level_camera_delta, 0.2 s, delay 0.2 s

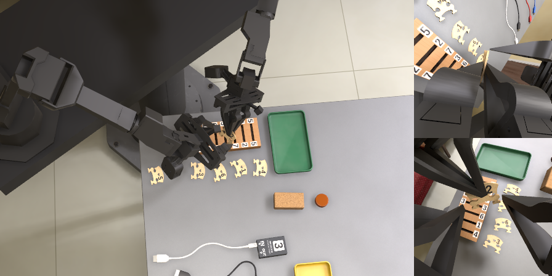R 48 1575 571, 57 75 33, 60 -10 -80, 58. L 67 1568 587, -26 74 -62, -65 -61 -45, 2. Camera 1688, 1 94 34, 100 -1 0

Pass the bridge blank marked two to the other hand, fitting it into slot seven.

R460464476499500501499 L503503502501503496498
